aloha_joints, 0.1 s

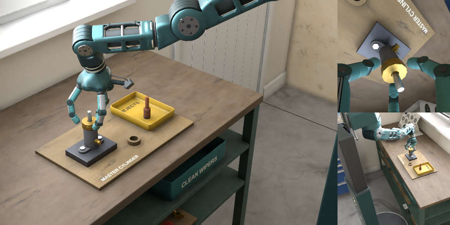R joints -28 55 30 -19 -96 -58, 569 265 119, 2 29 -96, 5 95 29, 55, tips 0 -36 152, 31 18 152, -31 18 152. Torso joints 756. Base. Camera -173 1355 979, 35 -77 -54, -90 -43 2
[-0.496, 0.954, 0.517, -0.340, -1.682, -1.021, 0.37, 0.000, -0.036, 0.152, 0.031, 0.018, 0.152, -0.031, 0.018, 0.152, 0.756, 0.000, 0.000, 0.000]

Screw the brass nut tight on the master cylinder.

[-0.500, 0.952, 0.522, -0.409, -1.496, -1.493, 0.37, 0.000, -0.036, 0.152, 0.030, 0.018, 0.152, -0.031, 0.017, 0.152, 0.756, 0.000, 0.000, 0.000]
